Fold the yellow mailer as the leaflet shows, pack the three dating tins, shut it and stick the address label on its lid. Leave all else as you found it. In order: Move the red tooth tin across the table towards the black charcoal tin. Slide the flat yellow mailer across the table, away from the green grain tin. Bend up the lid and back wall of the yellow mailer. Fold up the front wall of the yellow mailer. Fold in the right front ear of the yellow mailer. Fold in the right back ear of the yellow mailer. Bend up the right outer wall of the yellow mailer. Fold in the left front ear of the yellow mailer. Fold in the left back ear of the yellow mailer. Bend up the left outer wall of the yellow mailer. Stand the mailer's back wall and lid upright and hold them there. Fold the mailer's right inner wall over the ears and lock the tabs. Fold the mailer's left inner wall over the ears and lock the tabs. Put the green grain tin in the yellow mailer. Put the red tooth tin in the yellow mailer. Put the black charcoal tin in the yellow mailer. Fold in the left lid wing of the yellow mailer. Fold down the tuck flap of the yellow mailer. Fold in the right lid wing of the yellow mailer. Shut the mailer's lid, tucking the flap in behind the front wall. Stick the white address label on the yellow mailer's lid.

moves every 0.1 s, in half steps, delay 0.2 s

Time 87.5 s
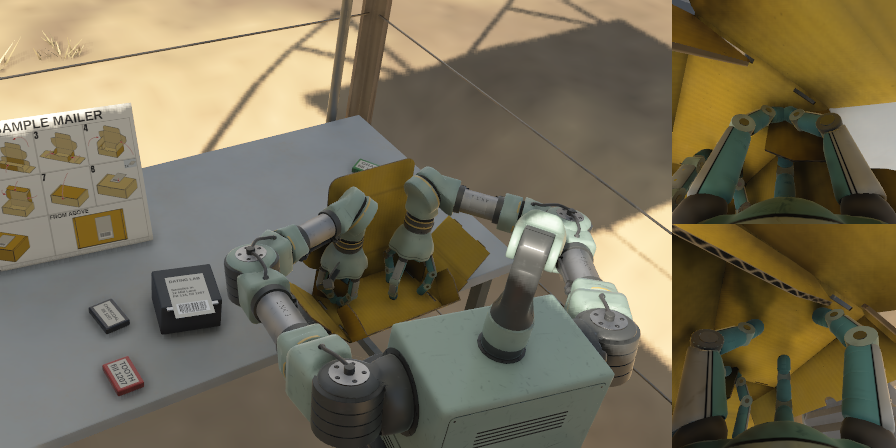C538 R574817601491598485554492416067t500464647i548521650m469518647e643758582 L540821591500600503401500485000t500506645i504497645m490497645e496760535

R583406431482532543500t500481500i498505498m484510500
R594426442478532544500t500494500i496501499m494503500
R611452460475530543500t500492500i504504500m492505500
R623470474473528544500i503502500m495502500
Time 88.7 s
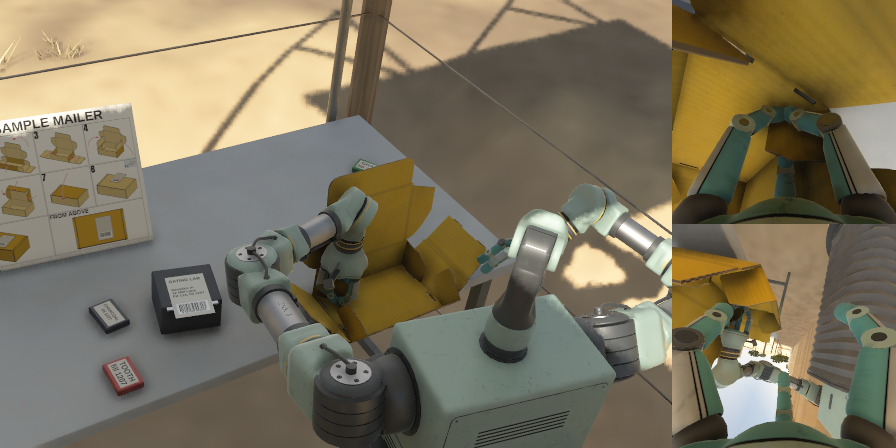C538 R619792587428564473520482404123t500430647i560535647m439535647e705760548 L540821591499600503401500485000t500506645i504498645m490498645e496760535

R491574527499506504500
R469548543
R455520557503502501500
R449506563503502501500
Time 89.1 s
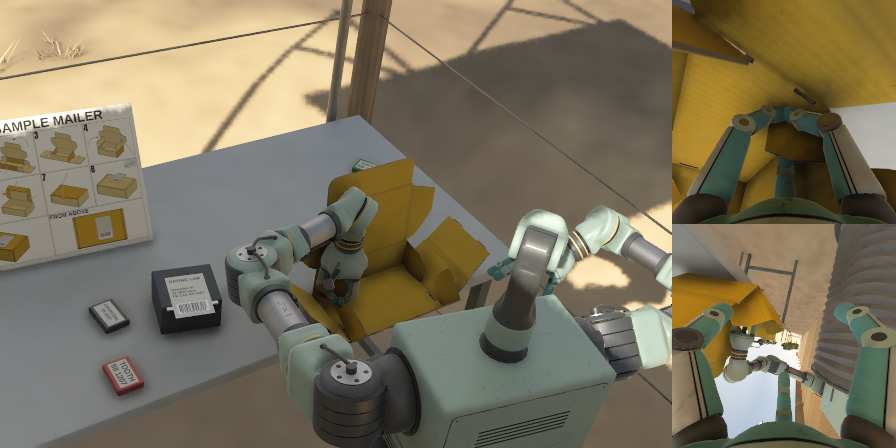C538 R625803589421555474516479404124t500430647i560535647m439535646e707763545 L540821591499600503401500485000t500506645i504498645m490498645e496760535

R447500564
R447498558505502502500
R448490526517508513500
R448482487530514523500
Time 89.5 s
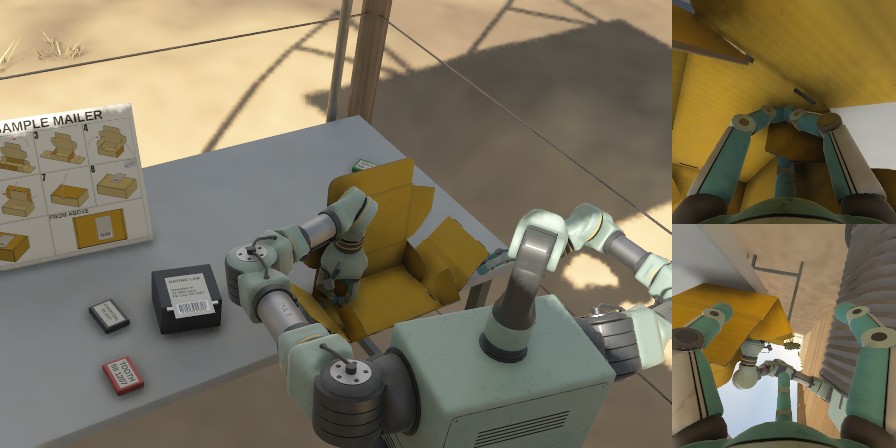C538 R618806599420555476516480403124t500430647i560535647m439535646e699769552 L540821591499600503401500485000t500506645i504498645m490498645e496760535

R448476457537518531500
R445476443536520534500
R440476445527518533500
R435478456517516528500
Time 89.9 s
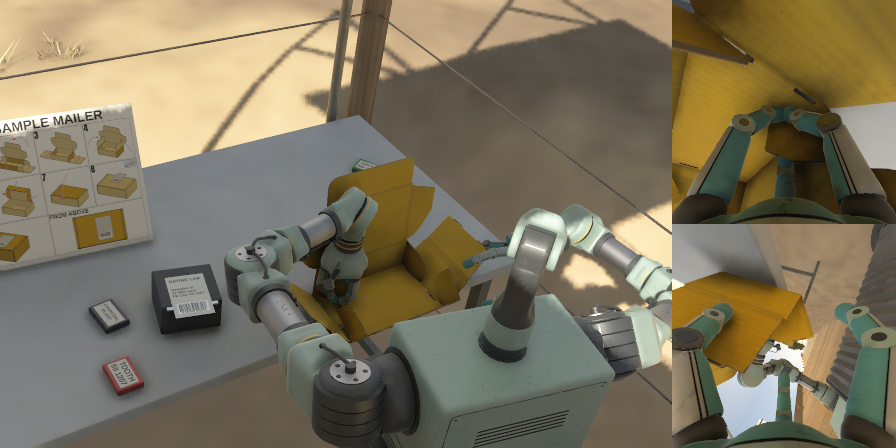C538 R610804600414550486512493401124t500430647i560535647m439535646e699772550 L540821591499600503401500485000t500506645i504498645m490498645e496760535

R437478478503510520500
R441480502493504509500
R449480525484496502500
R455484540480488497500t500500499
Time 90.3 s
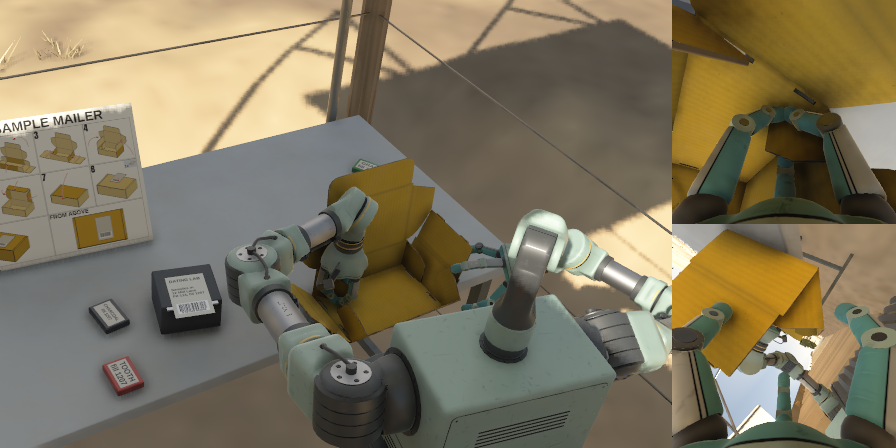C538 R600800594407537499503506400124t500430647i560535647m439535646e703775544 L540821591499600503401500485000t500506645i504498645m490498645e496760535

R460488547482482496500
R463492543487478498500
R471496532494482500500t500501500
hold
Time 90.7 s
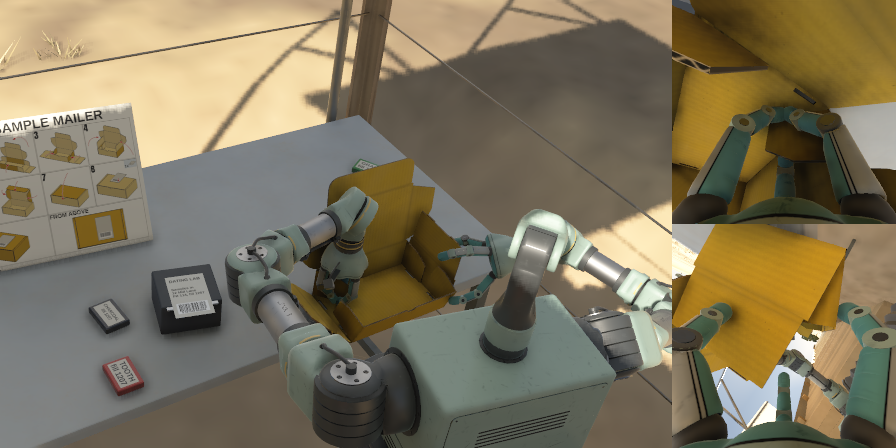C538 R594798598407536492507497400125t500430646i561536647m439535646e695778551 L540821591499600503401500485000t500506645i504498645m490498645e496760535

Ri499498500
Rt500500501
Rt500500501i498496500
hold
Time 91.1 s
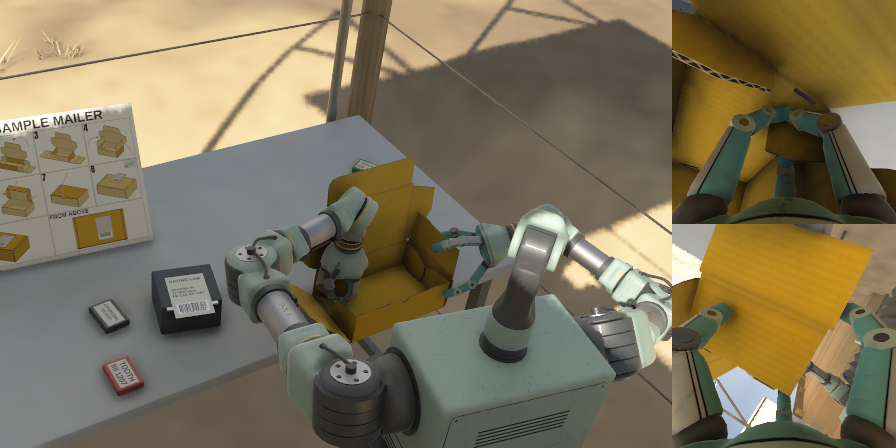C538 R590797602408536484514493401125t500430646i562537646m439535646e689779557 L540821591499600503401500485000t500506645i504498645m490498645e496760535

R495500498502498499500i498496501
R488502490512492487500i498496501
R478504480525484474500i497495501
R467508474532480459500i497495501
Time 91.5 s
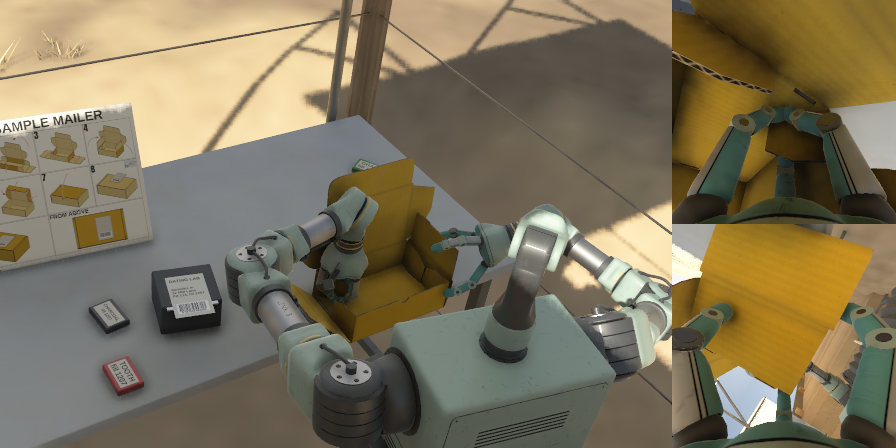C538 R590797602408536484515493401125t500430647i562537646m439535646e688779557 L540821591499600503401500485000t500506645i504498645m490498645e496760535

R461514474532480448500
R457520475529482440500i499496501
R455528480525484435500t500504501
R458536485520488431500i500497501 Lt500481488
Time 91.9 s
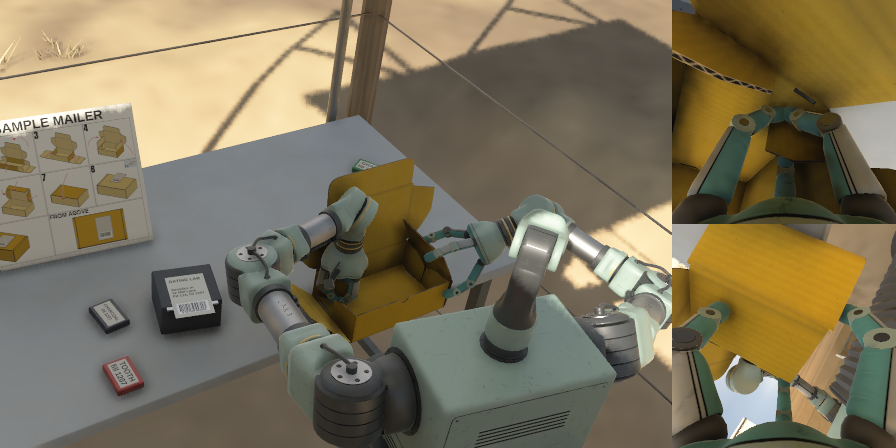C538 R588799599417553483522502402125t500427646i559535646m439535646e686773561 L540821591499600503401500485000t500506646i504498645m490498645e496760535

R466542493514492433500t500505501i500497501
R475536496509496448500
Rt500506501i500496501
hold
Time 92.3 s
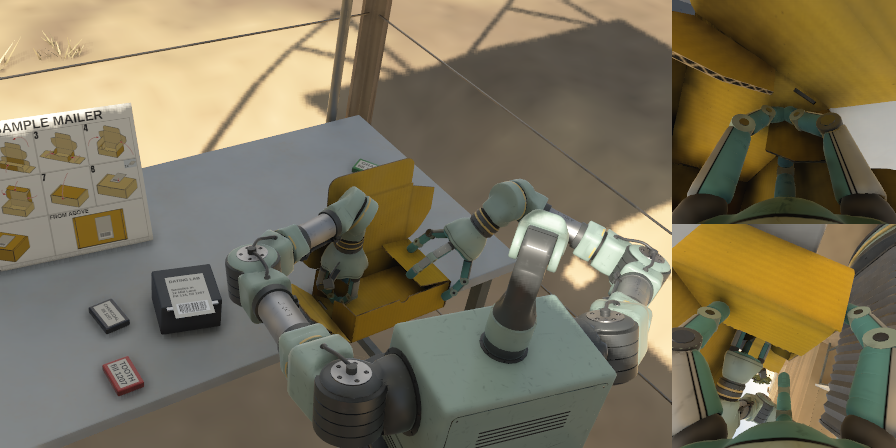C538 R583803597441579487529505404126t500427646i560535647m439535646e677765570 L540821591499600502401500486000t500506646i504498645m490498645e496760535

hold
Ri499494501
Rt500505501
R502508499499496498500t500500502i503496501m496502500
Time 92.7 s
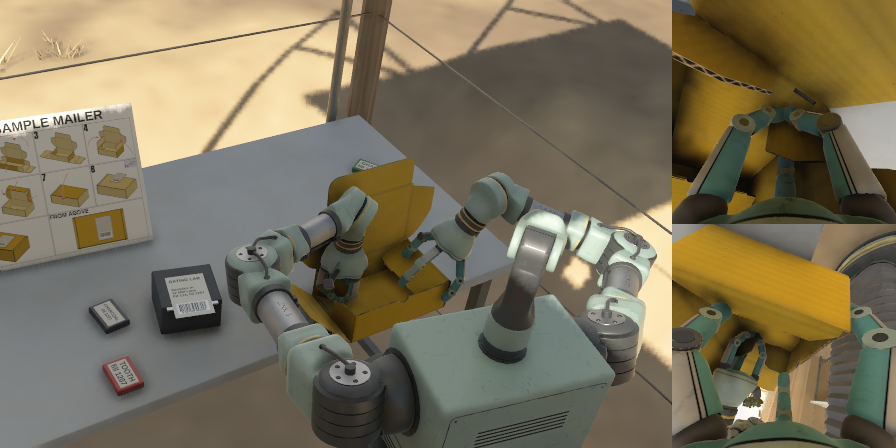C538 R581806597452587489530504405125t500429646i561537647m439535646e672763573 L540821591499600502401500486000t500506646i504498645m490498645e496760535

R516510492505480496500t500498502i506497501m495503500
R531512486511460494500i505497501m497502500
R542514487516446490500t500498500
R546512492517438489500t500503500i501500500m502499501
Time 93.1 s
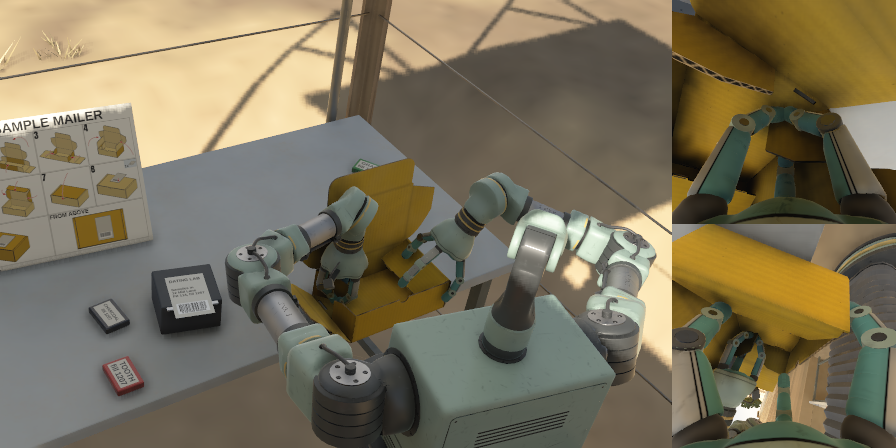C538 R581806597453587488532505405130t500428648i564536647m436537646e672762573 L540821591499600502401500486000t500506645i504498645m490498645e496760535

R542512498521438488500t500508501i494500501m507496502
R537512503525438487500t500514502i486496503m514492503
R529512509533444486500t500524502i473487503m526485502
R521514511542450487500t500525501i472485501m527484500
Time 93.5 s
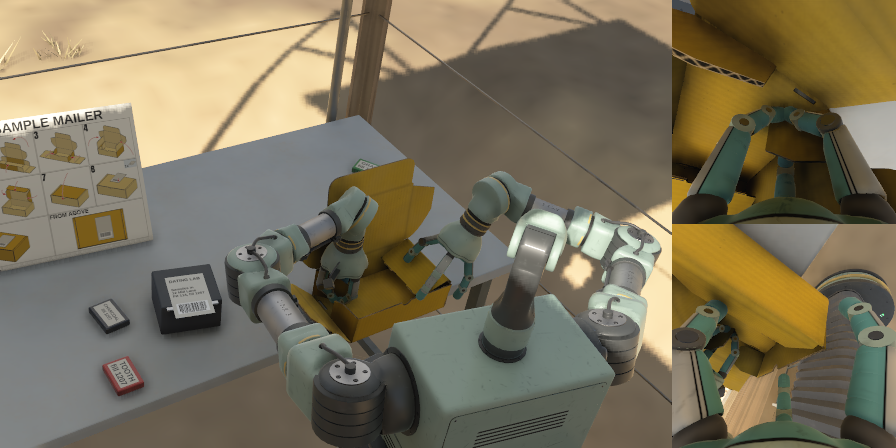C538 R588808595461591484558511420132t500425647i565535648m437536647e673759573 L540821591499600502401500486000t500506645i504498645m490498645e496760535

R516514513548456487500t500528498i469483496m530483496
R511514513549460488500t500527495i475486491m524486492
R506510511543468491500t500493498i517510497m481511498
R504508505534478494500t500492499i519511500m478512499
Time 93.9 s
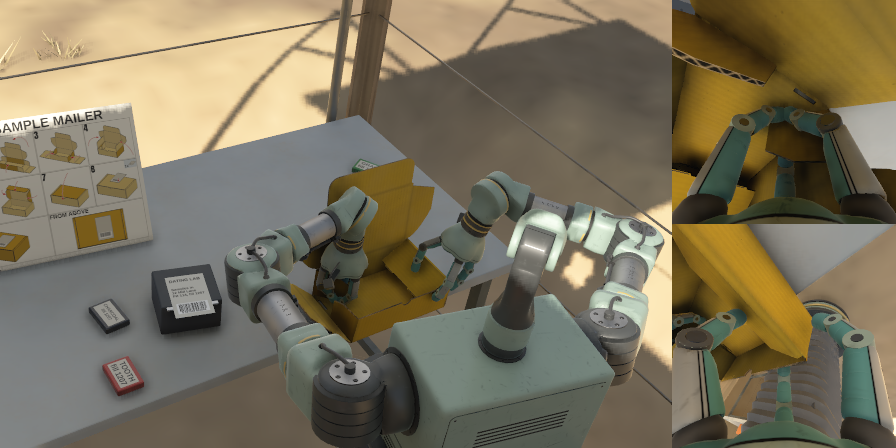C538 R592809597470595494579521443071t500448648i534519650m466520649e674755574 L540821591499600502401500486000t500506645i504498645m490498645e496760535

R500506500526486497500t500486499i520512501m475514499
R496504495521490499500t500499499i503502499m498501499
R495502493519492499500t500502500m505497500
R495500491519492499500t500500501i497498500m504497501
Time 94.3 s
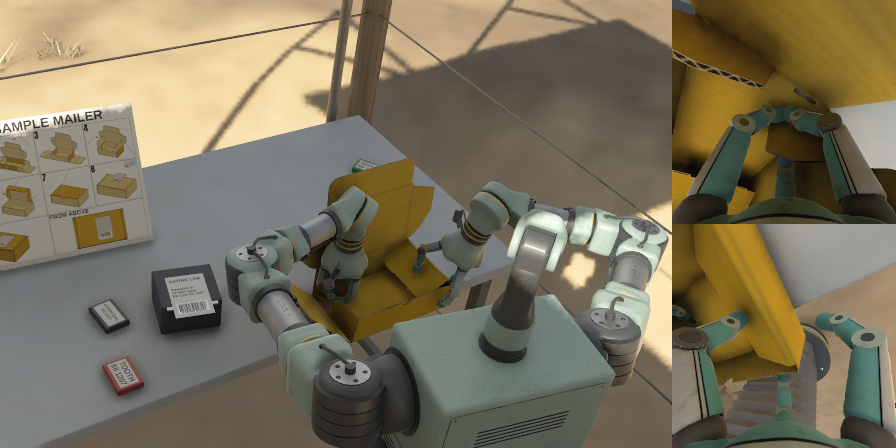C538 R593810599473596509587528460090t500446646i543525647m452528646e675754573 L540821591499600502401500486000t500506645i504498645m490498645e496760535

R497498491518492498500t500500501i496497500m505497500
R496498489518490498500i492495500m508495500
R496498489518490498500i496498500m510494500
R493498488519490499500i496498500m509495500
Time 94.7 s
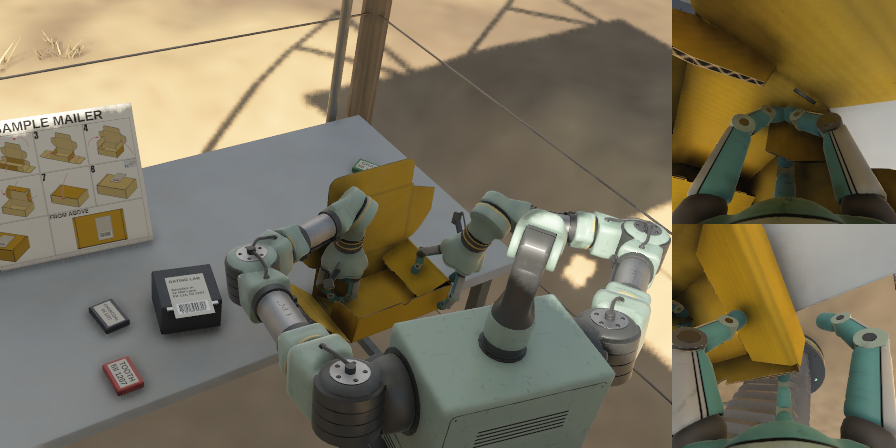C538 R592811598473595518589532467087t500445646i542524647m455526647e676754573 L540821591499600503401500485000t500506645i504498645m490498645e496760535

R488496483515492501500i496498500m504498500
R482498481511494500500t500504500m503499499
R486508486509494497500t500507500i493496499m506497499
R495520493509494495500t500508500i493496499m507496499
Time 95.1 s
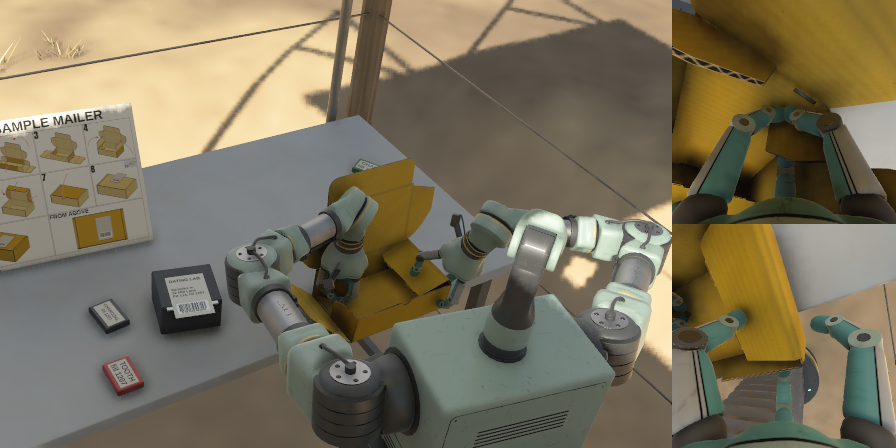C538 R591810596472593526590534474075t500445647i536521647m465520647e677754573 L540821591499600503401500485000t500506645i504498645m490498645e496760535

R504526501507492491500t500507500i493496499m506496499
R512526504507490489500t500507499i493496498m505497499
R515520505507488489500t500508499m505497499
R515514507505488490500i495497499
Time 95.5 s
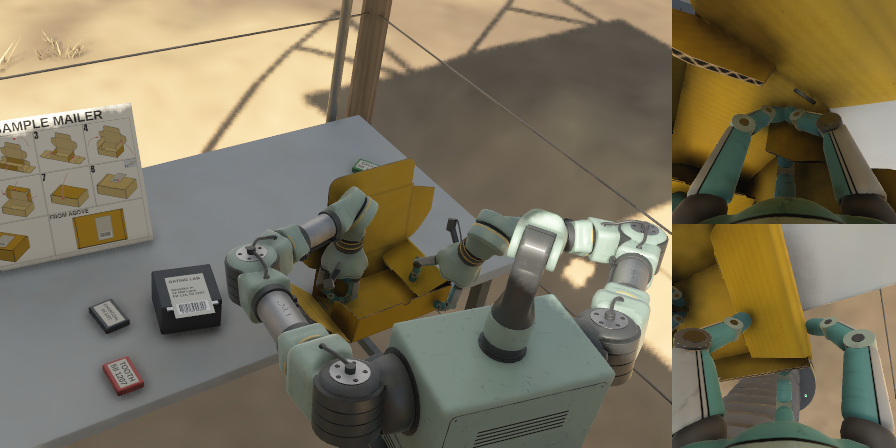C538 R590812595473592530592534479062t500451647i530518646m471517645e676755573 L540821591499600503401500486000t500506645i504498645m490498645e496760535

R515508507505486492500t500507500m504498500
R513504506504486492500t500507500i496498500m503498500
R512502504503484490500t500507500i497498500m503498500
R512502504503482490500t500507499i497498500m504498499
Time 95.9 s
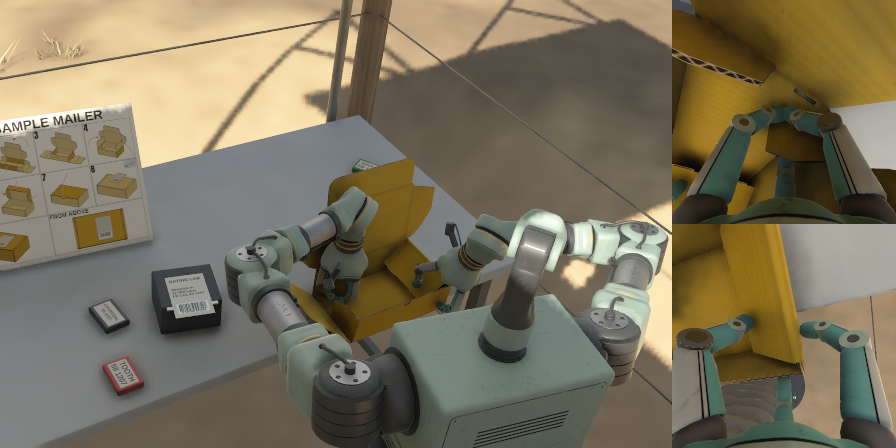C538 R592815596476592531595529486052t500455646i525514645m475514645e676755573 L540821591499600502401500486000t500506645i504498645m490498645e496760535

R512502504505482490500t500507499i497498500m504498499
R511500502505482492500t500507499
R507500502504486492500t500507499i498499500m503499500
Rt500507499i498499500m503499500
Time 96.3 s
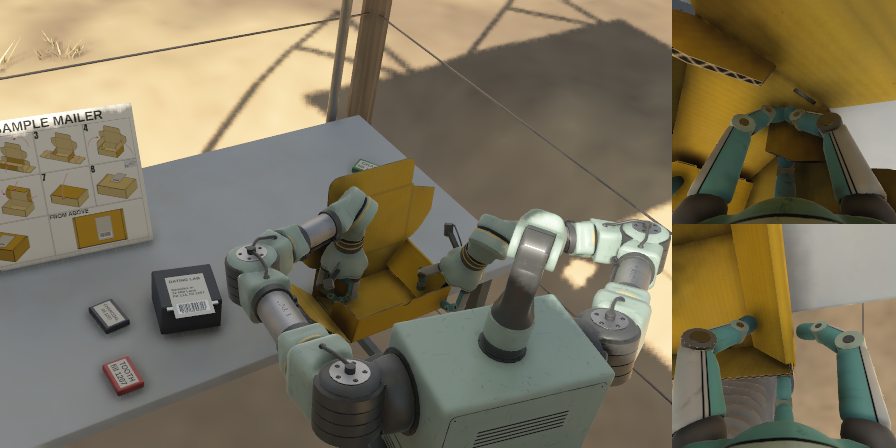C538 R594815596477593530597525496045t500458646i521512645m478512645e677754573 L540821591499600502401500486000t500506645i504498645m490498645e496760535

Rt500507499i498499500m503498500
Rt500507499i498499499m504498499
R501498502500500500500i498499499
R501498502t500506499i498499500m504498499
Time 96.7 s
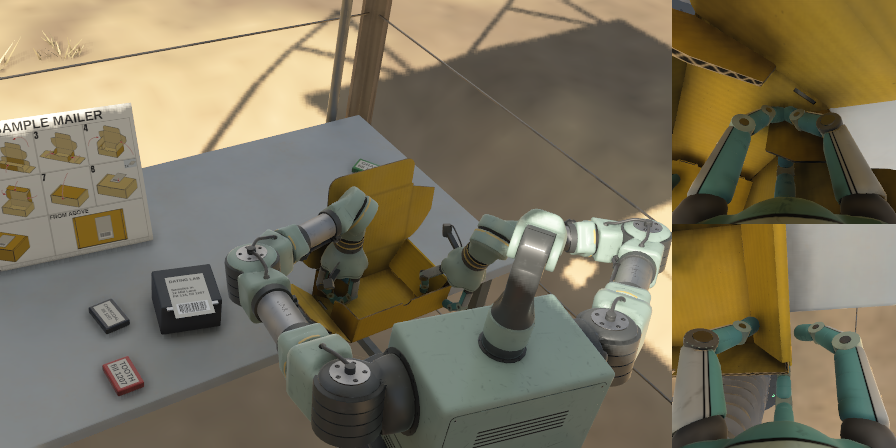C538 R595815596478593530597522502040t500461646i519511645m480511645e677753573 L540821591499600502401500486000t500506645i504498645m490498645e496760535

Rt500506499i498499500
Rm504498499
Rt500506499m505498499
Rt500506499i499499500
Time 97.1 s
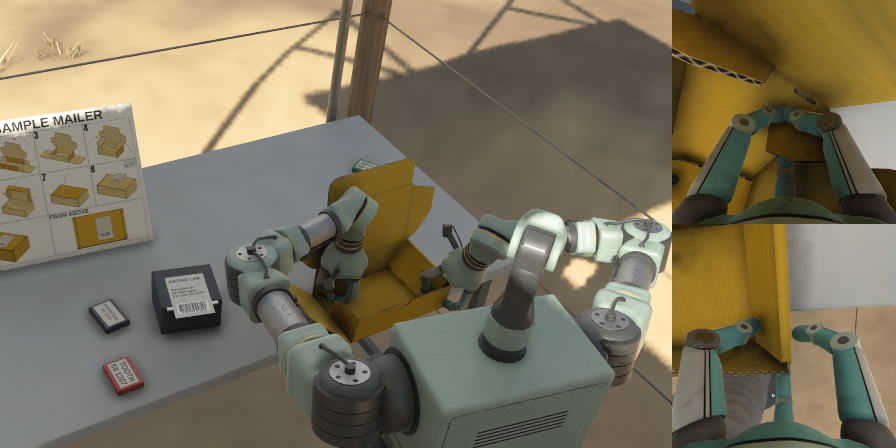C538 R595815596478593530597522502036t500463646i517510644m481511645e677753573 L540821591499600502401500486000t500506645i504498645m490498645e496760535

hold
R501494502t500507499i498499500m507497498
R501488502t500508499i496498499m508497497
R499484503t500508498i495497498m509496496
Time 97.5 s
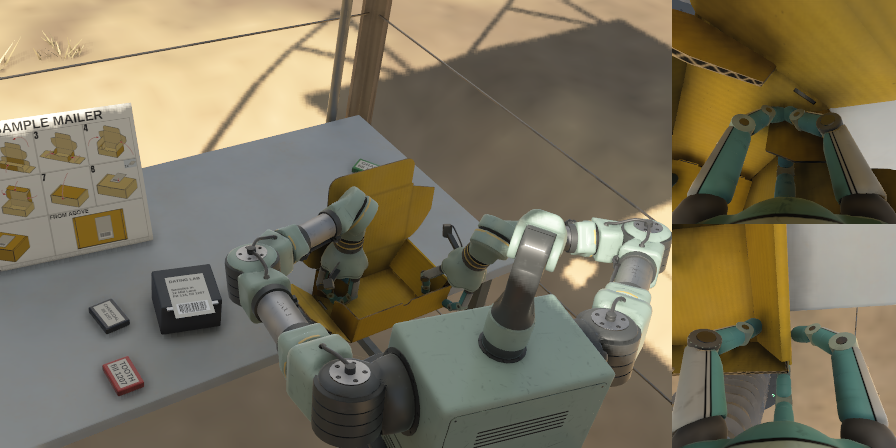C538 R595815596478593530597522502034t500464646i516509644m481510645e677753572 L540821591499600502401500486000t500506645i504498645m490498645e496760535

R499482504t500509498i493496497m511495495
R499484503t500509497i492495496m511494495
Rt500509498i491494496m511493495
Rt500509498i490493495m510494496
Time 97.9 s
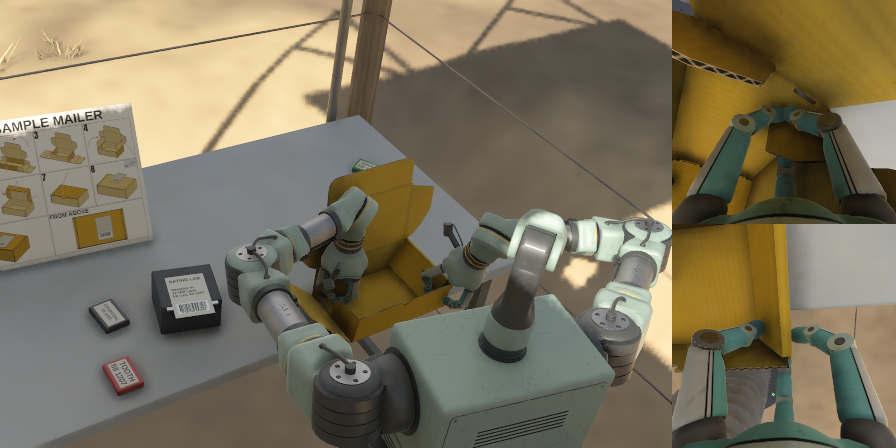C538 R595814596478593530597522502028t500468646i514509644m485510644e678753573 L540821591499600502401500486000t500506645i504498645m490498645e496760535

Rt500509498i489491494m509494496
Rt500509497i487490492m510494495
Rt500509497i486490491m512494494
Ri486489490m513494493
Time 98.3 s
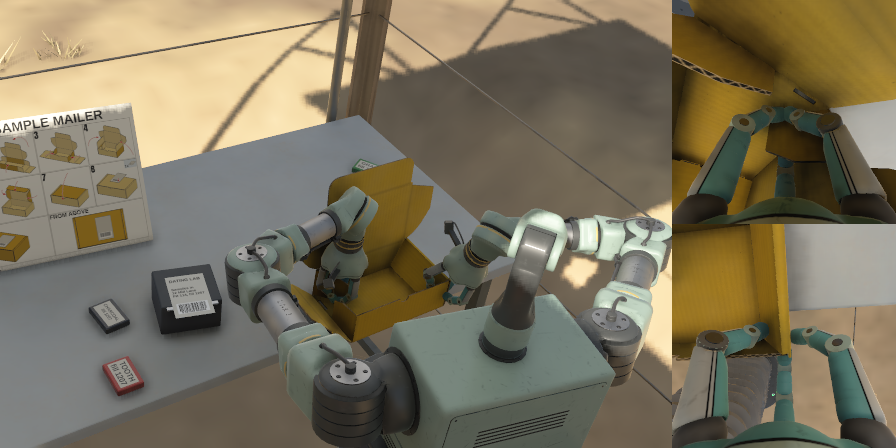C538 R596813596478593530597522502020t500473645i512508644m489507644e678752572 L540821591499600502401500485000t500506645i504498645m490498645e496760535

Rt500508497i485489489m514494491
Rt500508497i483489488m516494491
Ri482488487m517493490
Rt500508497i481488486m518493489
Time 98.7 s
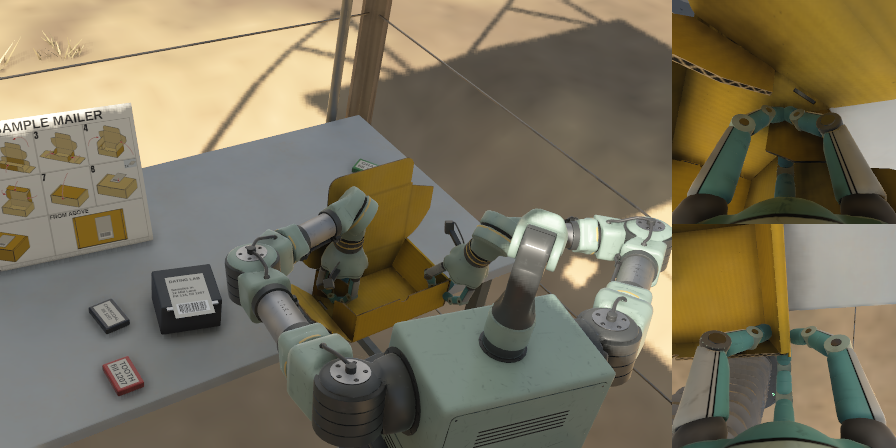C538 R596813597478593530597522502017t500476645i511508644m489506644e678752572 L540821591499600502401500485000t500506645i504498645m490498645e496760535

Ri480487485m519493488
Rt500508496i479487484m520493487
Rt500508496i478487483m521493486
Ri477487482m522493485
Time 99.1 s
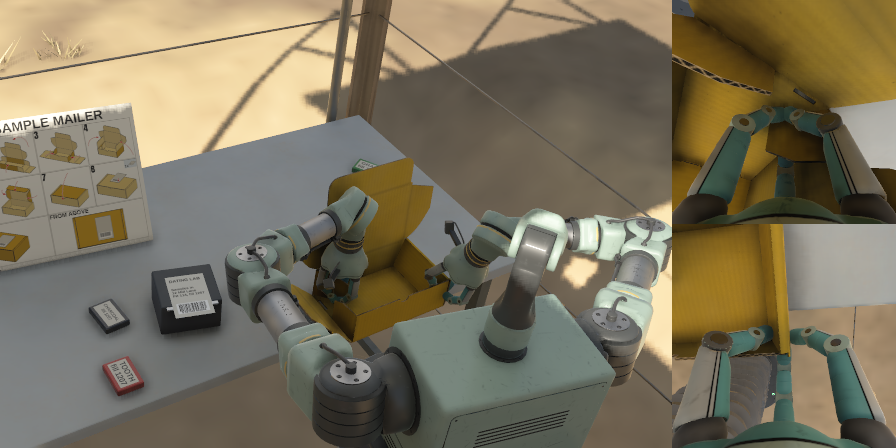C538 R596813597478593530597522502015t500479644i511507644m490506643e678752572 L540821591499600502401500485000t500506645i504498645m490498645e496760535

R494494500t500507497i475487481m522493485
Rt500507497i474486479m522492485
Rt500508497m522492485
Ri474485478m523492484
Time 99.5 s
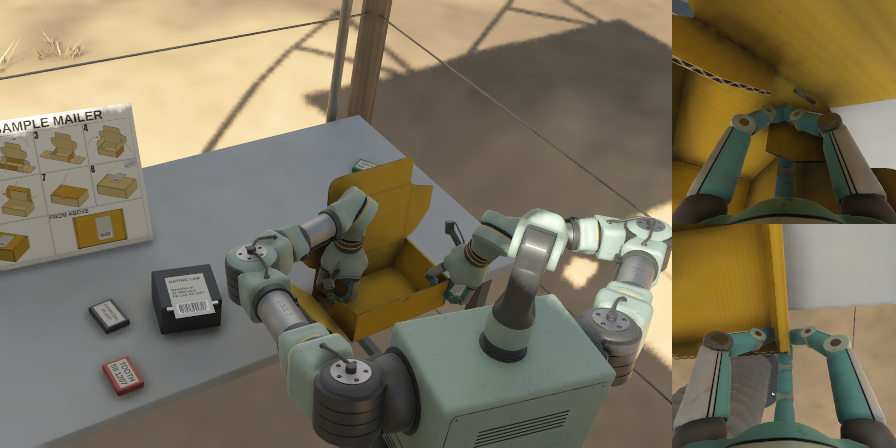C538 R596813597479593530598522502012t500481643i510507644m492507642e678752572 L540821591499600502401500485000t500506646i504498645m490498645e496760535

Rt500508497i473485477m524492483
Rt500507496i472485475m525492482
Ri471484474m526491481
Rt500507496i470484472m527491480
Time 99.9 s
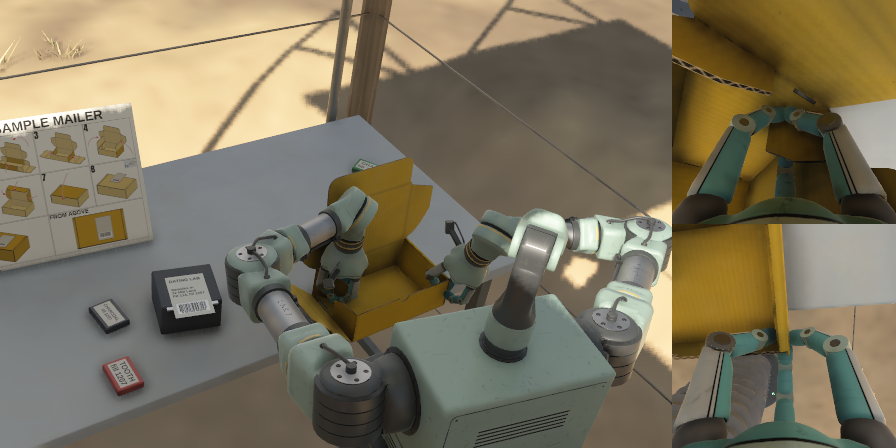C538 R596813597479593530598522501010t500484642i510507644m492506642e678752572 L540821591499600502401500485000t500506646i504498645m490498645e496760535

R494498500i470484471m528491479 L497516492
R494500500 L497502492
R494502500i472483473m525491480 L498496494t500485490i480511484m523509486
L500496494t500496496i493503494m511502495
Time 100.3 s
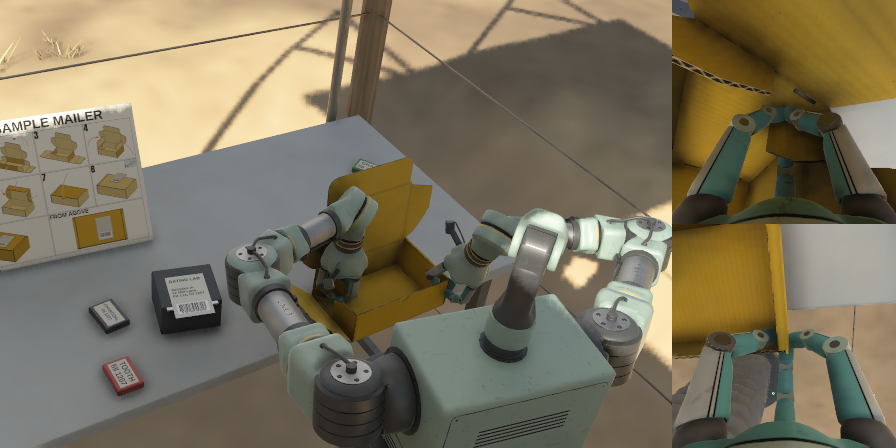C538 R596813597479593530598522501007t500484642i507508642m494507642e678752572 L540821591499600502401500485000t500507646i504498645m490498645e496760535

Rt500506497i472483473m525492481 Lt500507500i507495500m498495501
Rm525493481 Lt500509501i510493501m495493501
Rm523494484 Lt500509501m495493501
R501498496500500500500t500512495i482487487m517488488 Lt500506501m496495501
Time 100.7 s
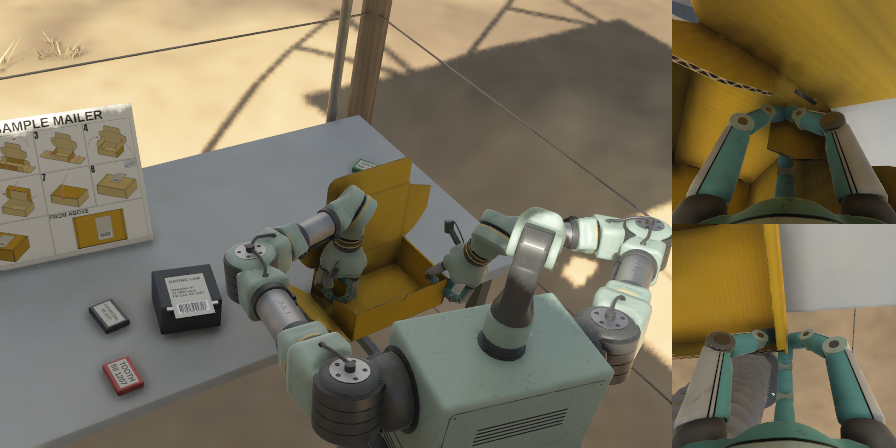C538 R596814597479593530598522501005t500483642i504507641m496505640e678752572 L539820590499600501401499485003t500510645i506498645m489498645e495759535

Rt500508498i487490492m513491493 Lt500501500m499499501
Rm512492492 Lt500501500i503498500m498499500
Ri486491489 Lt500503500i504498500m497499500
Rt500512495i484490489m514492490 Lm497498500
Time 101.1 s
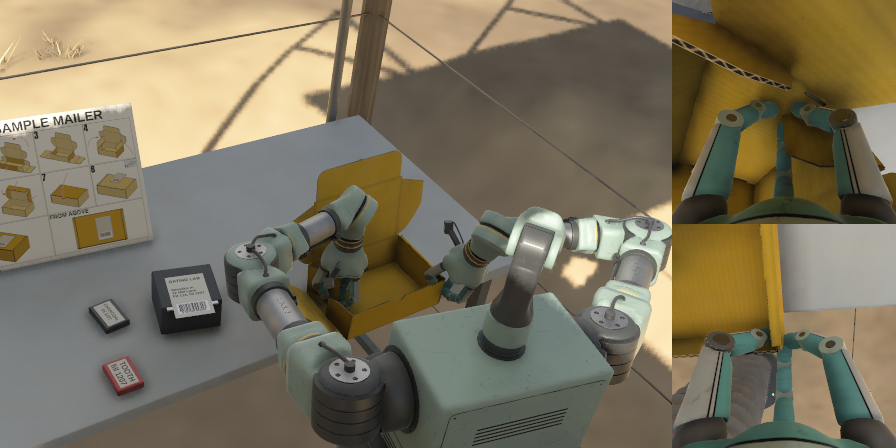C538 R596814597478593530597522502002t500482643i504503641m497502641e678752572 L540820590500600500401500486020t500519647i514492646m484491647e496759535

Ri483490488
Ri482489487m515491489 L499496498m499499500
Rt500516492i480488484m519490485 L501476496
Rt500519491i478486481m521488482 L505448492t500499500i499500500m501500500
